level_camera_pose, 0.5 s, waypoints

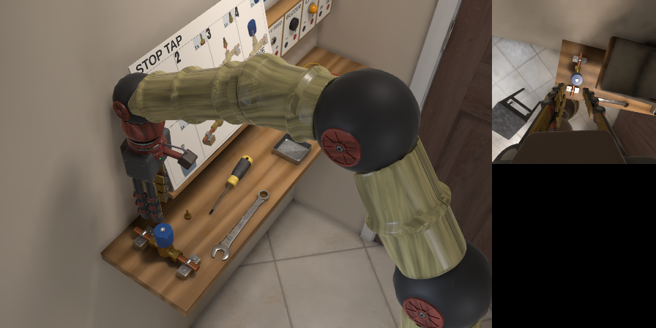R -155 828 645, 0 100 2, 33 -2 94, 38. Camera 1040, 2 74 67, 100 -3 0
R461707411500600502533498594038

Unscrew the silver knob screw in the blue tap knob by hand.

R461725411
